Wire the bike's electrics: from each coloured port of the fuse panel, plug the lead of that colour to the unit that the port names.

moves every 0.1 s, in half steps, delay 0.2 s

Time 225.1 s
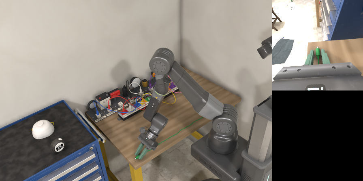C536 R470797498441568457441500581025e512662525

hold
hold
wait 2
R505480504501498498500
R511460506504496495500
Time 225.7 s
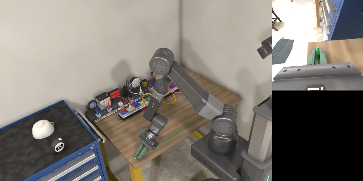C536 R470797498441568457441500581013e512662525

R516438505508490491500
R518422510513484485500
R519410518518480481500
R521404528519478480500
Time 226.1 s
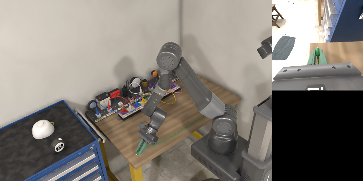C536 R473784500450575457435501576013e525649516

R523404542522478479500
R524414559524478481500
R523430576524478481500
R523446589524478481500
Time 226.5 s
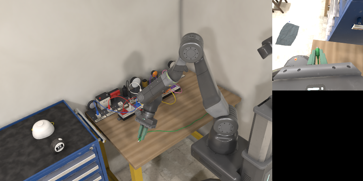C536 R478764509468587463423500564013e546637508

R521462597524478483500
R520476602525478485500
R518488605525478485500
R518492605527478486500
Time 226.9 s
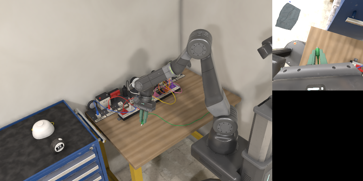C536 R482755530485596476414500551013e550636510

R518494605529478487500
R519494606529476487500
R518496608527476489500
R516496606528478492500
